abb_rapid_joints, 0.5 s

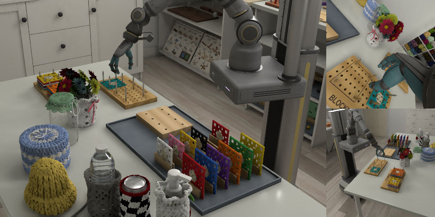R joints 16 30 3 97 33 29 -59, 558 -57 129, -8 -3 -100, 94 34 -8, 47, tips 13 10 105, 18 67 105, 4 72 105. Torso joints 485. Base. Camera 867 1644 828, -24 -86 -45, -96 26 1
MoveAbsJ [16.3,30.2,3.5,96.9,32.8,29.3,-59.1], vmax, fine, tool0;
g_MoveTo 47.3;
Set_thumb [12.5,9.6,104.6];
Set_index [17.9,66.8,105.1];
Set_middle [3.6,72.2,105.3];
Set_torso [485.0];
Set_base [0.0,0.0,0.0];

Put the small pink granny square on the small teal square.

MoveAbsJ [-21.1,26.1,-10.8,97.4,6.9,34.7,-11.7], vmax, fine, tool0;
g_MoveTo 21.7;
Set_thumb [12.5,23.1,104.6];
Set_index [17.9,56.0,105.1];
Set_middle [3.6,56.0,105.4];
Set_base [0.0,0.1,0.0];
